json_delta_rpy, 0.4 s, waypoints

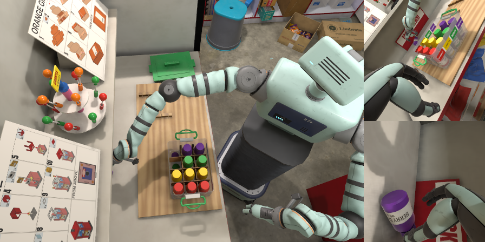R 631 -604 70, 6 -57 -82, 99 -8 13, 66, tips 13 0 105, 18 78 105, 3 79 106. L 467 29 195, 0 0 -100, -31 95 0, 40, tips 12 -13 105, 18 -65 106, 3 -66 105. Base. Camera 680 -164 1109, -38 -22 -90, -54 84 1

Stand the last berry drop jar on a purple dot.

{"right": {"position": {"x": 1.8, "y": 0.4, "z": -49.1}, "rotation": {"roll": -0.5, "pitch": 0.0, "yaw": 0.5}, "thumb": {"thumb_x": 0.1, "thumb_y": 0.1, "thumb_z": 0.0}, "index": {"index_x": -0.1, "index_y": 0.2, "index_z": 0.0}, "middle": {"middle_x": 0.1, "middle_y": -0.4, "middle_z": -0.8}}, "left": {"rotation": {"roll": -0.1, "pitch": 0.0, "yaw": 0.0}, "grip": 0.50, "thumb": {"thumb_x": 0.2, "thumb_y": 0.7, "thumb_z": 0.0}, "index": {"index_x": 0.0, "index_y": 0.4, "index_z": 0.0}, "middle": {"middle_x": 0.1, "middle_y": -0.3, "middle_z": -0.1}}, "base": {"forward": 0.1, "left": 0.2, "turn_left": 0.0}}
